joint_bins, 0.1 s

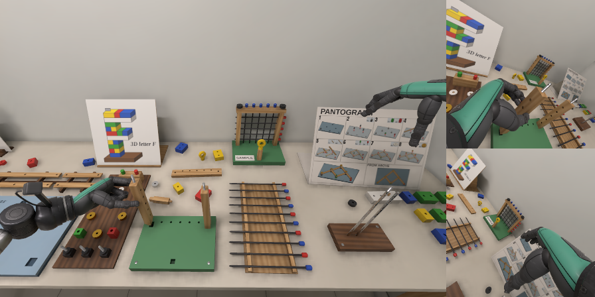R joints 31 59 8 101 77 -85 -15, 502 -398 1108, 13 7 -99, 89 44 14, 96, tips 15 -12 123, 21 106 124, 4 106 125, -13 107 122, -28 104 102. L joints -15 49 7 107 115 -44 2, 429 235 926, 0 -92 -38, -100 -1 1, 22, tips 15 -27 124, 24 -64 125, 6 -64 125, -10 -43 56, -22 -42 51. Torso joints 289. Base. Head 0 35. Camera 123 0 1354, 77 0 -64, 0 -100 0

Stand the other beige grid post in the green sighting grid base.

128 128 128 128 128 128 128 255 128 128 128 128 128 128 128 128 128 128 128 128 128 128 128 129 126 128 127 129 126 125 20 128 128 128 128 128 128 128 128 128 128 128 128 128 128 128 128 128 128 128 128 128
